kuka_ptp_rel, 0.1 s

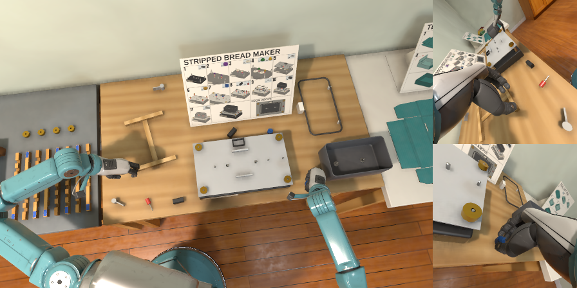R joints 87 71 -78 104 59 -61 46, 576 -390 56, 0 0 -100, 99 -12 0, 14, tips 15 31 124, 24 59 125, 6 59 125. L joints 114 79 -91 128 106 -60 -13, 420 242 143, 0 0 -100, -49 87 0, 35, tips 15 -22 124, 24 -72 125, 6 -72 125. Torso joints 208. Base. Camera 268 -124 1195, 31 8 -95, 26 -97 0

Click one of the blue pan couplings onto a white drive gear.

R: PTP_REL {A1 2.54, A2 -0.18, A3 1.06, A4 0.03, A5 2.08, A6 -3.01, A7 -1.21}
R: GRIP(0.0)
L: GRIP(34.8)
